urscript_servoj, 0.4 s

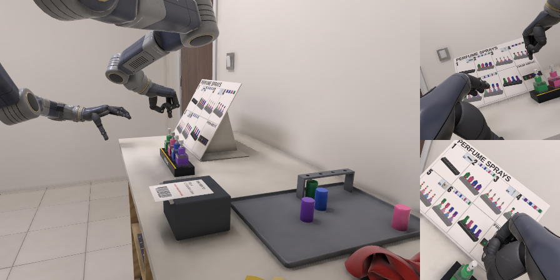R joints 7 85 -111 82 33 -88 120, 593 -46 993, 33 -8 -94, 81 -49 33, 0, tips 26 47 84, 17 53 126, 6 44 76, -11 40 71, -24 38 64. L joints 16 43 25 35 65 -91 -84, 604 199 929, 16 -73 -66, -57 48 -66, 96, tips 15 12 123, 21 -106 124, 4 -106 125, -13 -107 122, -28 -104 102. Torso joints 655. Base. Camera -263 -584 1149, 89 39 -24, 41 -91 1
servoj([0.1203, 1.4863, -1.9288, 1.4316, 0.5744, -1.5351, 2.1012]) # right
rq_move(255) # right
set_thumb([0.026, 0.047, 0.084]) # right
set_index([0.017, 0.053, 0.126]) # right
set_middle([0.006, 0.044, 0.076]) # right
set_ring([-0.011, 0.040, 0.071]) # right
set_little([-0.024, 0.038, 0.064]) # right
servoj([0.2843, 0.7462, 0.4349, 0.6138, 1.1354, -1.5811, -1.4707]) # left
rq_move(0) # left
set_thumb([0.015, 0.012, 0.123]) # left
set_index([0.021, -0.106, 0.124]) # left
set_middle([0.004, -0.106, 0.125]) # left
set_ring([-0.013, -0.107, 0.122]) # left
set_little([-0.028, -0.104, 0.102]) # left
set_torso([0.655])
set_base([0.000, 0.000, 0.0000])

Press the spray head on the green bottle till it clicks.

servoj([0.1142, 1.4538, -1.9437, 1.4075, 0.5486, -1.5187, 2.1141]) # right
set_thumb([0.022, 0.044, 0.081]) # right
set_index([0.017, 0.048, 0.124]) # right
set_middle([0.006, 0.044, 0.075]) # right
set_ring([-0.010, 0.040, 0.066]) # right
set_little([-0.022, 0.039, 0.060]) # right
servoj([0.2845, 0.7468, 0.4347, 0.6129, 1.1352, -1.5809, -1.4708]) # left
set_base([0.000, 0.000, 0.0001])
